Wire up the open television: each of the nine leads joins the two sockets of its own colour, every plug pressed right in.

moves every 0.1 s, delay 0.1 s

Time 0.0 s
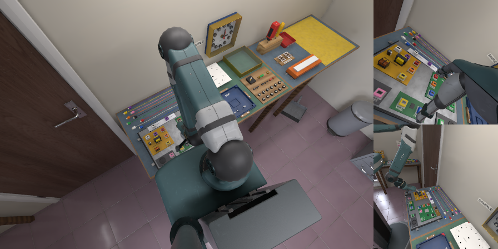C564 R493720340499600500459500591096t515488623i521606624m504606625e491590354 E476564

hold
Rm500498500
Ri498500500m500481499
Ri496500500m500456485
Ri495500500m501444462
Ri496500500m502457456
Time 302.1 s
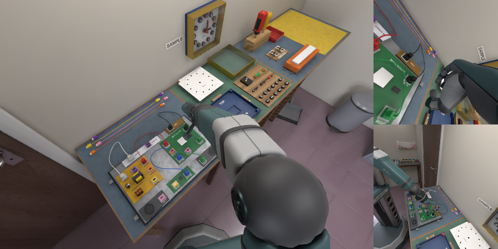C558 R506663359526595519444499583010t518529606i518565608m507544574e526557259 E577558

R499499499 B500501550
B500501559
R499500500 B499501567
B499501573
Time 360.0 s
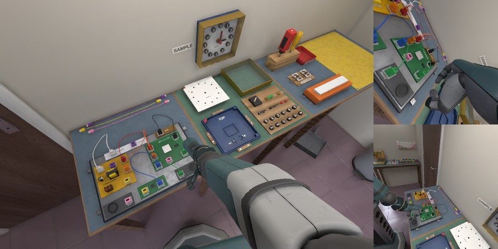C558 R508663318525595519441500581010t518529606i518565608m506543574e529540239 E577558

B443504433
R500501501 B448504439
B453503445
B458503452
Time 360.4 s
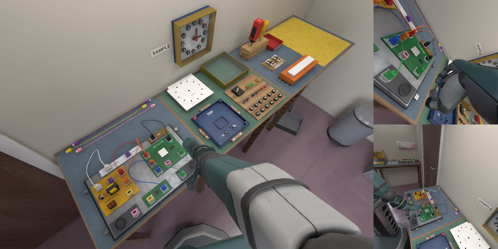C558 R508663318525595519441500580010t518529606i518565608m506543574e529540239 E577558

B463502459
B470502467
B477501476
B484501484
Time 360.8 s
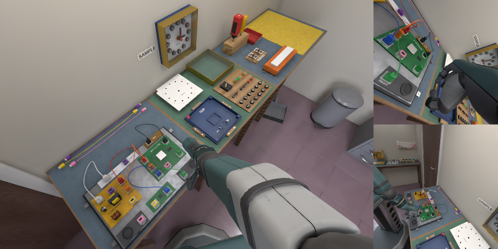C558 R508663318525595519441500580010t518529606i518565608m506543574e527540238 E577558

R499499500 B491501491
B497501497
B500501506
B501501516
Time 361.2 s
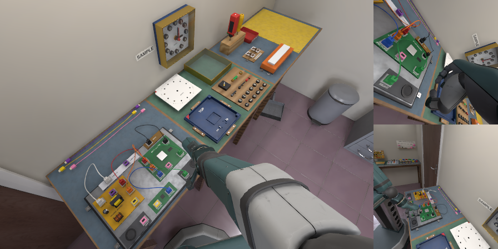C558 R507663318524595519441500580010t518529606i518565608m506543574e527540238 E577558

R500500499 B501501527
R499500499 B500501538
B500501548
B500501557
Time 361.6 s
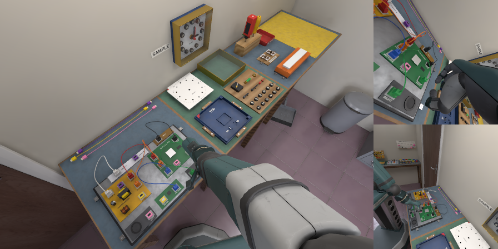C558 R507663318524595519440500580010t518529606i518565608m506543574e528540238 E577558

B500501565
R500500500 B499501571
R499500500 B499501576
B499501579
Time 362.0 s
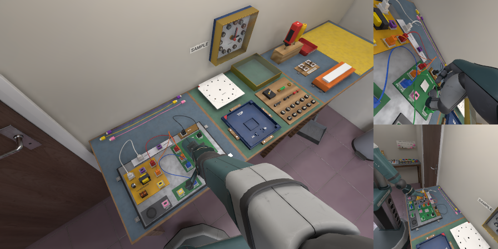C558 R507663318524595518440500580010t518529606i518565608m506543574e528540238 E577558

B500501581
B499501581
B499501579
B499501577
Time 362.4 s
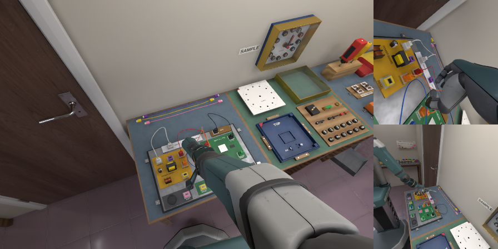C558 R507663318524595518440500580010t518529606i518565608m506543574e528540238 E577558

B499501573
B499501566
B499501560
B499501551
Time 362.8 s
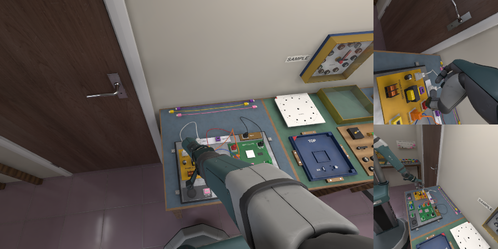C558 R507663318524595518440500580010t518529606i518565608m506543574e527540238 E577558

B499501542
B499501532
R501500500 B499502522
B499502510
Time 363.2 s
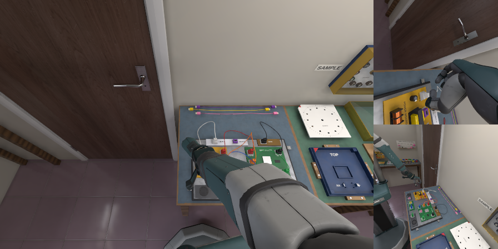C558 R507663318524595519440500580010t518529606i518565608m506543574e528540238 E577558

R501500499
hold
hold
hold
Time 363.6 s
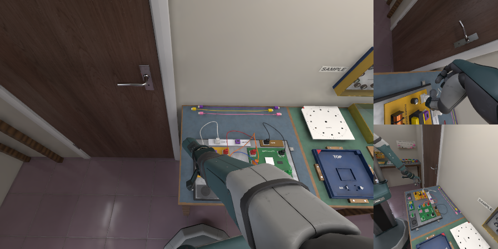C558 R507663318524595519441500580010t518529606i518565608m506543574e527540238 E577558

R509501505500502500500 B500500500
R520502511500505500500
R535503521500509500500
R548504528500511500500
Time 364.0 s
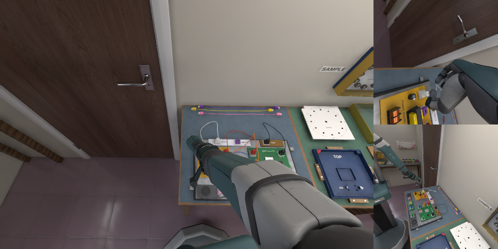C558 R513664321525595517445500583010t518529606i518565608m506543574e528540239 E577558

R557506533500513500500
R561506535500513500500
R562505535500513500500
R563505535501512500500
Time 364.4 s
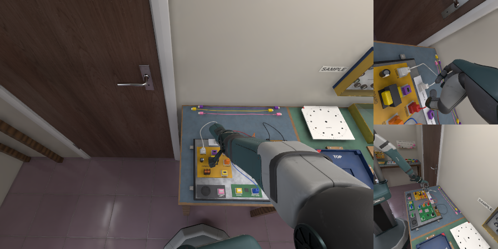C558 R536666335528595512461500592010t518529606i518565608m506543574e536545247 E577558

R564505535501512499500
R564505535501511499500
R563506535501510499500
R563506535501510499500
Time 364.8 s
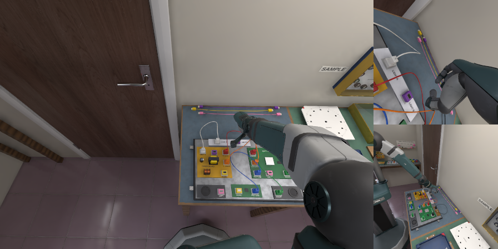C558 R562668350530595507477500597010t518529606i518565608m506543574e546553256 E577558

R563505535500509500500
R563505535500509500500
R563505535501508499500
R562506535501507499500
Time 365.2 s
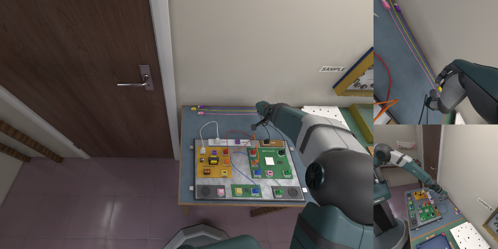C558 R587671365530595502490501600010t518529606i518565608m506543574e556566265 E577558

R560506534501507499500
R555505531501506499500
R542503524501504499500
R528502515501503499500
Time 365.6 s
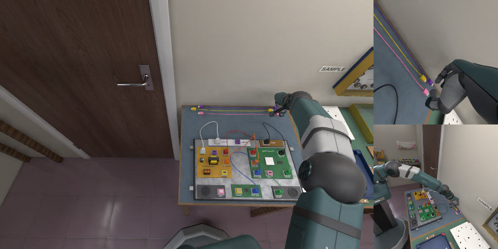C558 R611673378530595500500500600010t518529606i518565608m506543574e567587272 E577558

R514501507
R505500502
hold
hold
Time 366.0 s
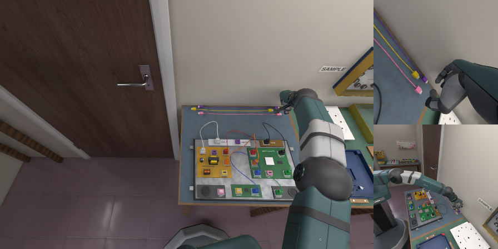C558 R616674381531595500501500600010t518529606i518565608m506543574e570597274 E577558

hold
hold
R499499500500500500500
hold
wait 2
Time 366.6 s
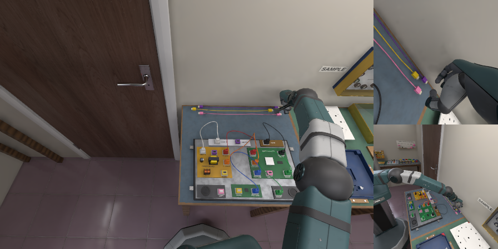C558 R616673381531595500501499600010t518529606i518565608m506543574e570596274 E577558

R498510499500498499500t500502500i500498499
R495522499500497498500t500504499i501496498m500500498
R494531500500497498500t500502499i500498499m500500499
R496533500500497498500t499500500i500500501m500500501
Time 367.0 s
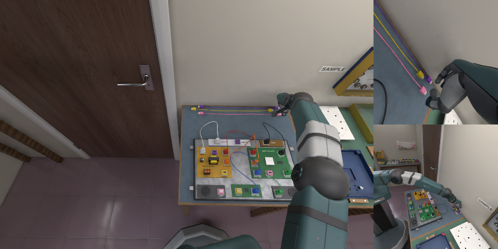C558 R615679381533594501499500600007t518531606i518563607m506543573e570598275 E577558

R499527500m500500501
R502518500t500499501
R505509500501501500500
R507505500
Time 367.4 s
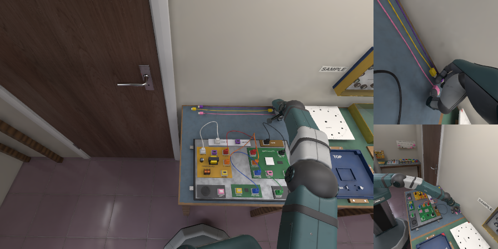C558 R615690381534594501497500600008t517530606i518564608m506543574e570605276 E577558

R505504499
R502504499
hold
Rt500499500
hold
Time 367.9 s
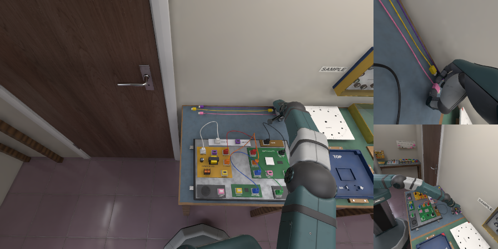C558 R616690381534594502498499600008t518530606i518563607m506543574e571608276 E577558

Ri499501501
Rt500504501i500496501
R501503499
hold
Rt500503500i500495500
hold
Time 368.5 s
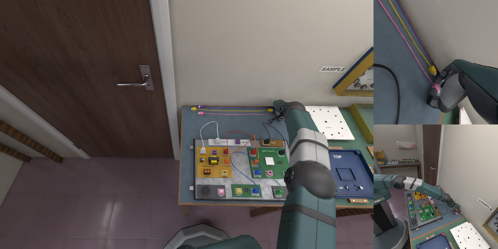C558 R617690381534594502498499600004t518533607i518561608m506543574e571608276 E577558

Rt501502498i501496498
Rt502512493i503488493m500500497
Rt503520487i505480487
Rt503522486i504479486m500500497
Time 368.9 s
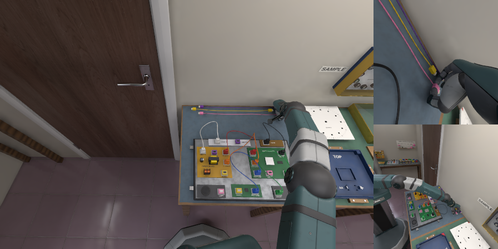C558 R617690381534594502498499600002t518534606i520559607m506543573e571608276 E577558

Rt503523485i504477485m500500497
Rm500500497
Ri505477484m500500497
Rm500500497
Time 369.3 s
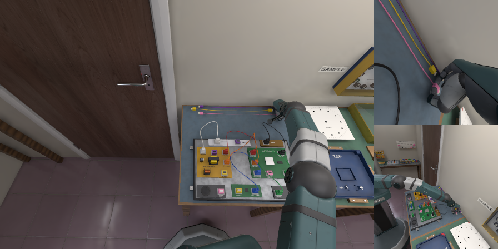C558 R617690381534594502498499600002t518535606i518559608m506543569e571608276 E577558

R500502499
R500498499m500500497
R500490499500501501500
R502480498501502501500t502522485i505478485m500500497
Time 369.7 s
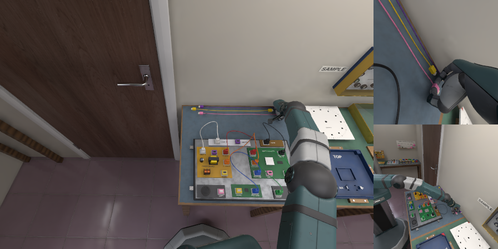C558 R616690381534594501498499600002t519535607i518559608m506543566e571607276 E577558

R508471496502506503500t501518488i504482488
R516466494504511506500t500515491i503485491m500500497
R526467491507517510500t500510493i503489493m500501498
R534472487508521512500
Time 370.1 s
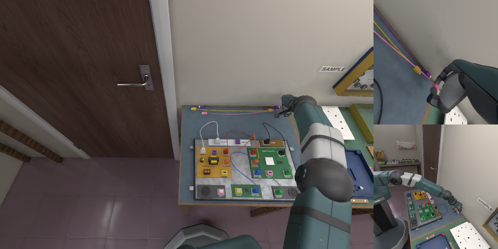C558 R621677379528596502510495599002t519535607i518559608m506543562e572598274 E577558

R539480484510523513500i502489493m500502500
R539487484510523513500
R528491486510520512500
R512494486509517511500
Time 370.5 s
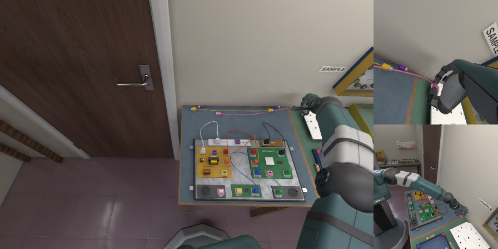C558 R636670374511599510544486589003t518534606i521559608m506545562e578593269 E577558

R492496478512519513500
R477497467516522517500
R466497456519526522500
R461498451520527525500t502512494i500488493
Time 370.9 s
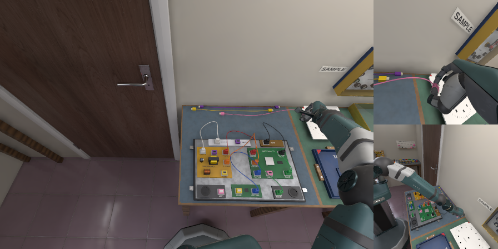C558 R630668364495596529571483568003t518534606i521559608m506545562e578578264 E577558

R458499450521526526500t502514493i501486491m500500501
R460500453520524525500t502517491i502483489
R467501463516519521500t502520488i504482487
R477501475511512515500t503522486i505480485
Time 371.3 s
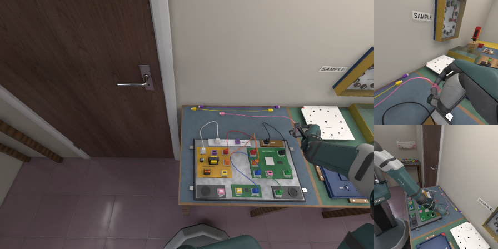C558 R613666344480577561594498534003t518534606i518559608m506545563e571560254 E577558

R488501488505506508500t503524484i505478483
Rt503522486i505479485
R499501501t502519489i504482488m500500499
Rt501515491i503486491m500500497
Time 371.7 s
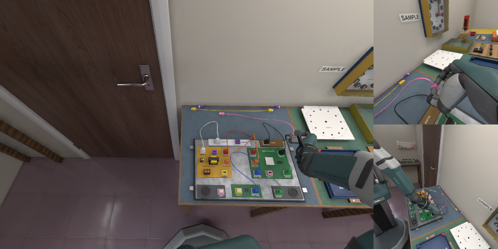C558 R609666340478570568596505526003t519534606i518558608m506546563e569557252 E577558

Rt500511494i502489494m500500498
hold
Rm500500501
hold
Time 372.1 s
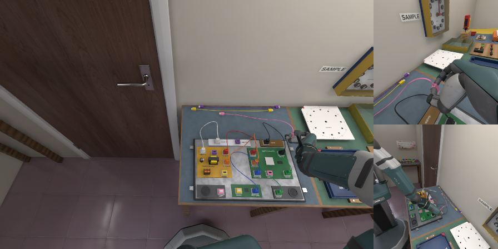C558 R609666340478570568596505526003t519534606i518558608m506546561e569557252 E577558

B494500496
B482500489
B467501480
B454501473
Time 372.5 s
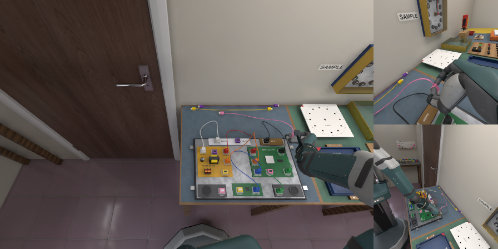C558 R608667340477570567596506526003t519534606i518558608m506546562e569557253 E577558

R500499499 B445501468
R500499499 B440502464
R500499499 B438502461
B440502463
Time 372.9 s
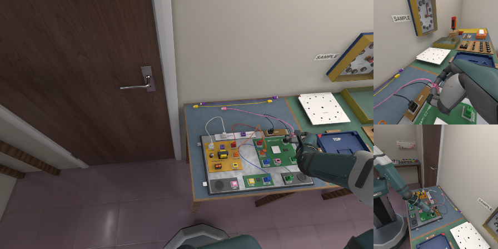C558 R609666340478570568596505526003t519534606i518558608m506546562e571557254 E577558

B445502467
B454501471
B465501479
B479500487
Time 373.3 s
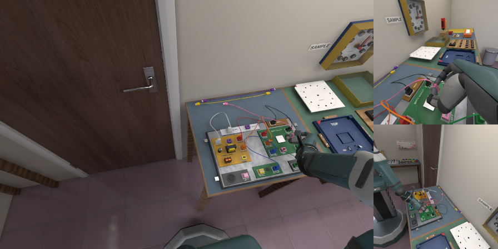C558 R609666340478570568596505526003t519534606i518558608m506546562e571557253 E577558

R501501501
hold
hold
hold
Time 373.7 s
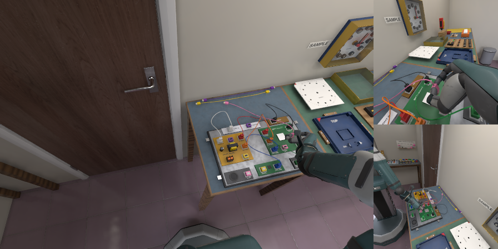C558 R609667340478570568596505526003t519534606i518558608m506546562e569557252 E577558

hold
hold
R500501497498500501500
R498502494495499501500t499508496i502491495m500500501
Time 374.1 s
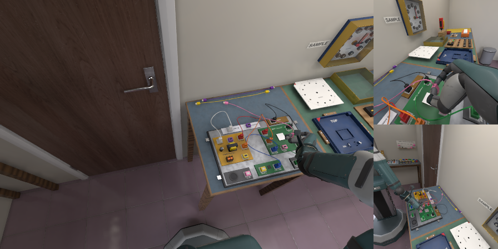C558 R609667340477570567596506526003t519534606i518558608m506546562e569557252 E577558

R498505492493499502500t499506497i501493496
R498509492492499503500t499505498i501494497
R499516494494499502500t500504498i501495497
R499520497t500503498
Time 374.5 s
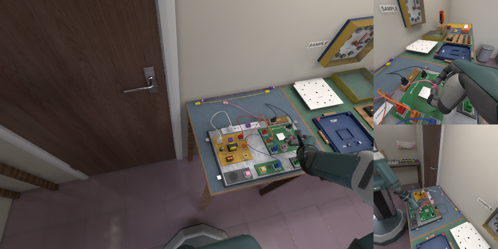C558 R608670337474576560596511527003t518534606i518558608m506546563e569556251 E577558

R499518499t500503499i501496498
R499512500
R500506500t500502499m500499501
Ri501497498
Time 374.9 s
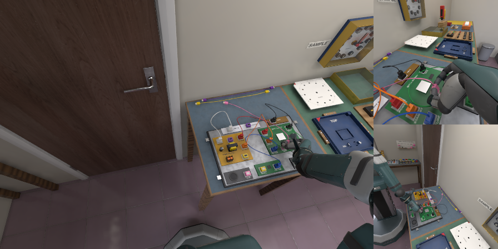C558 R607676336474577559596512527004t518533606i519558608m506546563e571560254 E577558

Rm500499502
Ri500497498
hold
R499502499497499501500m500500501
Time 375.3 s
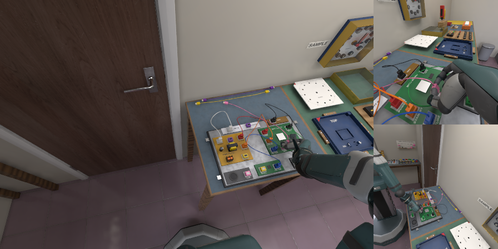C558 R608677336474577559596512527003t518533606i519559608m506544564e571560255 E577558

R498504498495499502500
R498505498496499502500
R499504499
R500503502501500500500
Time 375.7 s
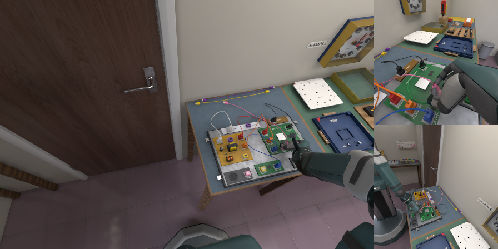C558 R607678336472579555595515527003t518533606i518559608m506544565e571560255 E577558

R501502504504500499500
R502502502507501497500
R503502499509502497500
R501502496511502496500m500500501
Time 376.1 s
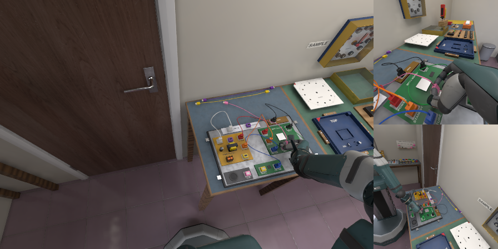C558 R607679337475576560596510527003t518533606i518559607m506544565e571562256 E577558

R498501495512502495500i501496498m501500500
R499501495510501496500t500505498m500500499
R501501496507501497500i501495498m500501498
R500501496506501498500t500506498i501494498
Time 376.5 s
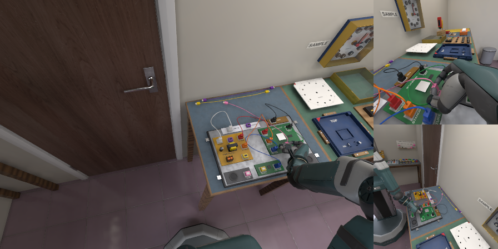C558 R608679335480567571597501526003t518533606i519558607m506544565e573565257 E577558

R498502496506501498500t500507497
R499502497505500498500i501494497m500500499
R501502498505500498500i501493497
R501502497505501498500
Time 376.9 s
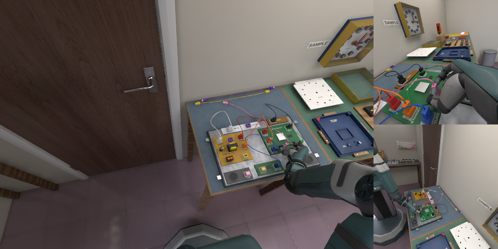C558 R608679335483562577597495525003t519534606i519558608m506545563e574567259 E577558

R499502497505500498500
hold
hold
R500501500500500500500
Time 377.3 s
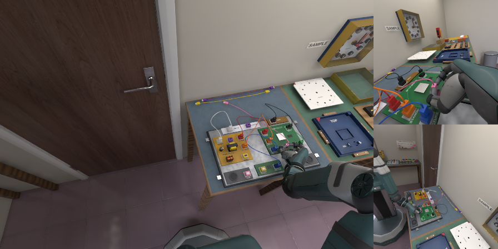C558 R608679334485558580597492524003t519533607i519558608m506545563e575569260 E577558

hold
hold
R499501500497499499500t500510495i502491495
R499501500495498498500t501518490i503484490m500500501
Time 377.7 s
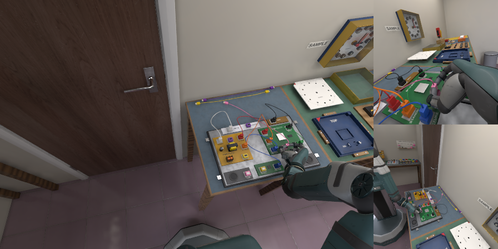C558 R608679334485559580597492524003t519533607i519558608m506545563e575569260 E577558

R499501500500500500500t502525483i505477483
R499502500506502502500t502523485i504479485
R500502500506502502500t501521487i503480487m500500499
R500503500503501501500t502523485i505478485
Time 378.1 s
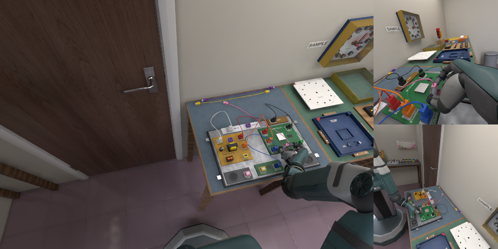C558 R608679334485557581597491523003t519534607i519558608m506545564e575570260 E577558

R499504501499500500500t502526482i505476482
R499505501497499500500
R499506501497499500500
R500507501
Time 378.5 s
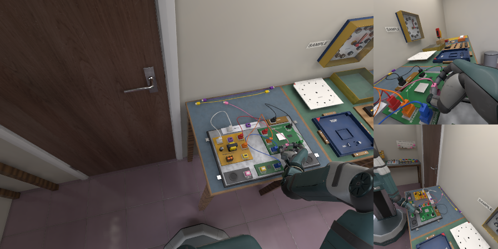C558 R608679334485557581597491524003t519534607i519558608m506545563e575570261 E577558

R500507500
R500508500
R499509501
R499509501
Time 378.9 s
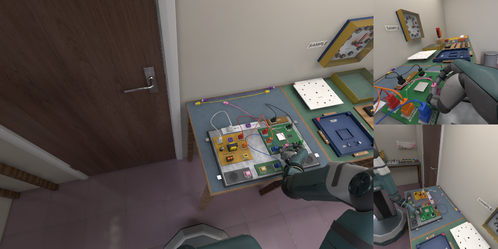C558 R608680334485558580597491524003t520534607i519558608m506545563e575571261 E577558

hold
hold
R500504500t501523484i504478484m500500501
R500501500t499514492i502487492m500499505
R500500500t498502498i500500498m500499509
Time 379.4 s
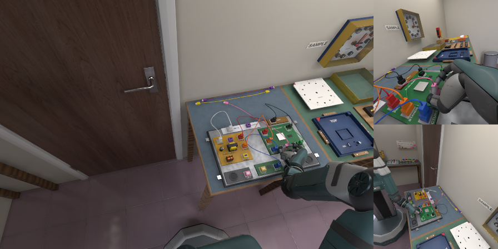C558 R608681334485558580597491524002t520534607i519558608m506545563e575571261 E577558

R500499500t498497500i499505500m500501508
R500496500t497496500m500500506
R500493500i499505500m500499504
R500490500i499502500m500500501
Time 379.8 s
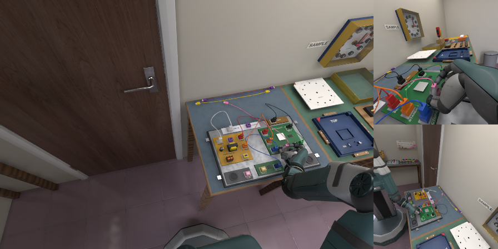C558 R608680334485559580597492524007t518532607i518562608m506545572e575570260 E577558

R499490501i499500500m500500501
R499494502t501501500i500499500m500500501
R499498502
hold
